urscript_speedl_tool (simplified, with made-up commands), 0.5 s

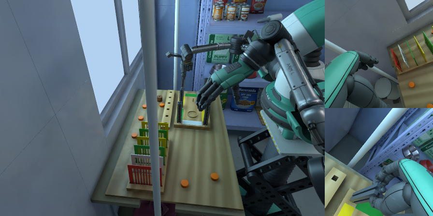R 128 577 1146, 1 100 -2, 14 1 99, 18, tips 15 29 124, 24 63 125, 6 63 126, -10 43 56, -22 42 51. L 165 336 491, 0 100 0, 100 0 7, 96, tips 15 12 123, 21 -106 124, 4 -106 125, -13 -107 122, -28 -104 102. Base. Camera 754, -1 59 81, 100 1 0

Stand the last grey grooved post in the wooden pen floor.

right: speedl(in_tool([-0.001, 0.001, 0.025, 0.00, -0.02, -0.01]), a=5)
right: rq_move(245)
right: set_thumb([0.000, 0.000, 0.000])
right: set_index([0.000, 0.000, 0.000])
right: set_middle([0.000, 0.000, 0.000])
right: set_ring([0.000, 0.000, 0.000])
right: set_little([0.000, 0.000, 0.000])
left: speedl(in_tool([0.000, 0.000, 0.000, 0.00, 0.00, 0.00]), a=5)
left: rq_move(0)
left: set_thumb([0.000, 0.000, 0.000])
left: set_index([0.000, 0.000, 0.000])
left: set_middle([0.000, 0.000, 0.000])
left: set_ring([0.000, 0.000, 0.000])
left: set_little([0.000, 0.000, 0.000])
set_base([0.000, 0.000, 0.000])
